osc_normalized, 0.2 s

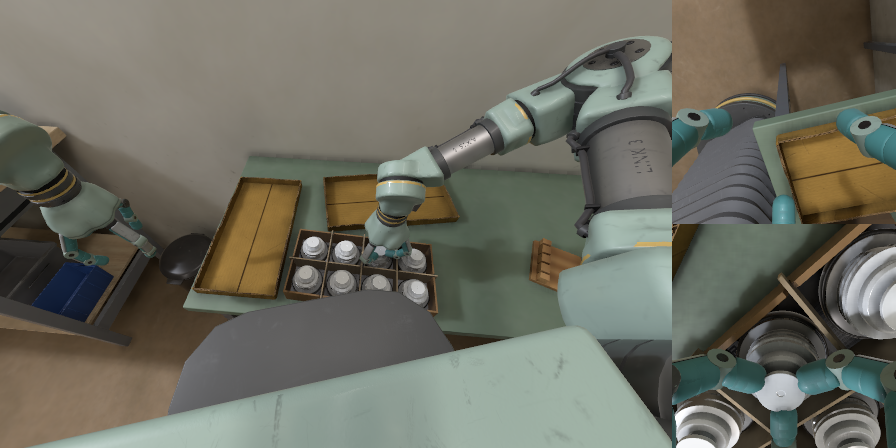R 368 -175 54, 0 1 -100, -100 -1 0, 23, tips 0 -22 131, 16 8 131, -16 9 131. L 421 341 169, 0 0 -100, 100 0 0, 81, tips 0 49 147, 42 -24 147, -42 -24 146. Base. Camera 97 -13 592, 57 -11 -81, -19 -98 0

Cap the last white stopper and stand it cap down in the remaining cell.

[0.000, 0.000, 0.000, 0.000, 0.000, 0.000, 0.88, 0.000, -0.059, 0.039, 0.079, 0.046, 0.063, -0.078, 0.044, 0.059, 0.000, 0.000, 0.000, 0.000, 0.000, 0.000, -0.15, 0.000, 0.000, 0.000, 0.000, 0.000, 0.000, 0.000, 0.000, 0.000, 0.000, 0.000, 0.000]
